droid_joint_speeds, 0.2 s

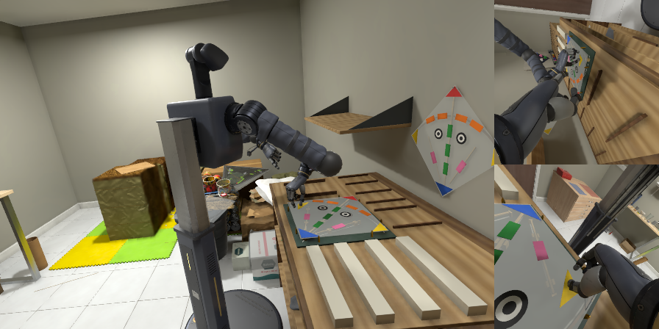R joints 31 49 -58 99 88 -102 -112, 305 -257 897, -12 -7 -99, -92 39 8, 12, tips 15 27 124, 15 65 126, 7 44 74, -10 40 66, -21 39 59. L joints 62 31 -81 90 110 -45 -121, 518 -35 1021, 50 -54 -68, 77 63 6, 0, tips 33 -78 95, 27 -143 97, 5 -41 64, -10 -37 61, -22 -37 55. Torso joints 842. Base. Camera -640 -823 1427, 71 65 -27, 65 -76 -11

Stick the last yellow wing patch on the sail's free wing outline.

[0.01, 0.01, 0.01, 0.03, 0.02, -0.02, 0.02, 0.87, 0.000, 0.000, 0.000, 0.000, 0.000, 0.000, 0.000, 0.000, 0.000, 0.000, 0.000, 0.000, 0.000, 0.000, 0.000, 0.02, -0.06, -0.02, -0.02, 0.10, 0.13, -0.35, 1.00, 0.000, 0.000, 0.000, 0.000, 0.000, 0.000, 0.000, 0.000, 0.000, 0.000, 0.000, 0.000, 0.000, 0.000, 0.000, -0.014, 0.000, 0.000, 0.00]
